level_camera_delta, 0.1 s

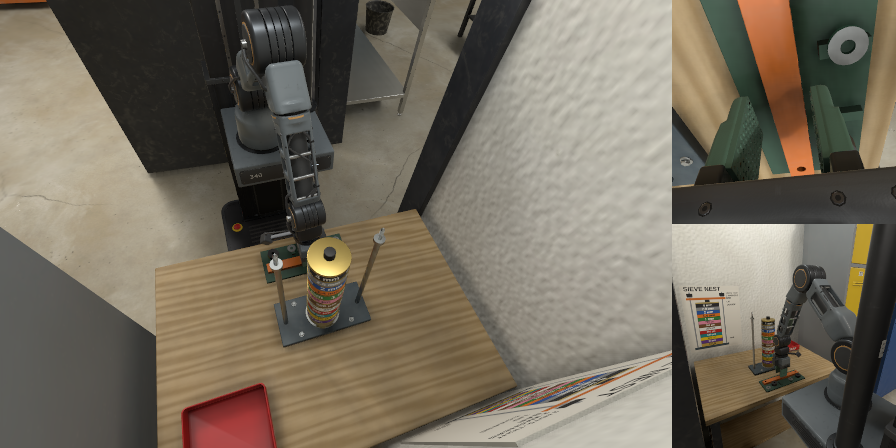R -21 761 423, 0 100 0, -32 0 95, 38. Base. Camera 807, 6 82 57, 100 -8 0

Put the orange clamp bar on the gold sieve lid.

R500518502500500500500 B500500500
